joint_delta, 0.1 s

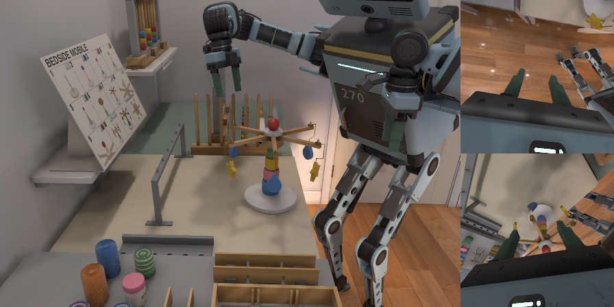R joints 138 42 -98 91 -63 90 -57, 525 -203 337, -6 21 -98, -96 -27 -1, 76. L joints 123 63 -74 119 -76 107 -162, 413 301 316, 0 -1 -100, -65 -76 1, 50. Torso joints 406. Base. Camera 1137 737 653, -49 -75 -43, -83 55 -1

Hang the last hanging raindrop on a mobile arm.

R507559547496576502530533 L499500499500499500500500 B500500500
